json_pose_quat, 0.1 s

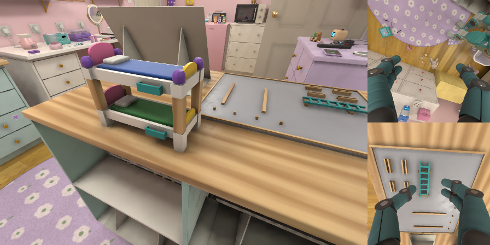R 105 -691 947, -1 1 -100, -43 90 1, 50, tips 0 -34 146, 12 33 147, -12 33 147. L 300 389 1097, 0 0 -100, -76 -65 0, 112, tips 0 66 145, 12 -64 147, -12 -64 147. Base. Head -46 35. Camera 169 -63 1057, 57 -59 -57, -72 -70 0
{"right": {"position": [0.105, -0.691, 0.947], "rotation": [0.003, 0.220, -0.975, -0.004], "gripper": 0.050, "thumb": [0.000, -0.034, 0.146], "index": [0.012, 0.033, 0.147], "middle": [-0.012, 0.033, 0.147]}, "left": {"position": [0.300, 0.389, 1.097], "rotation": [0.001, 0.907, -0.420, 0.001], "gripper": 0.112, "thumb": [0.000, 0.066, 0.145], "index": [0.012, -0.064, 0.147], "middle": [-0.012, -0.064, 0.147]}, "base": [0.000, 0.000, 0.000], "head": [-0.797, 0.612]}

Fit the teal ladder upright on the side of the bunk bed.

{"right": {"position": [0.089, -0.708, 0.894], "rotation": [0.005, 0.186, -0.982, -0.003], "thumb": [0.000, -0.033, 0.146]}, "left": {"rotation": [0.000, 0.907, -0.420, 0.000], "gripper": 0.113, "index": [0.012, -0.065, 0.147], "middle": [-0.012, -0.065, 0.147]}}
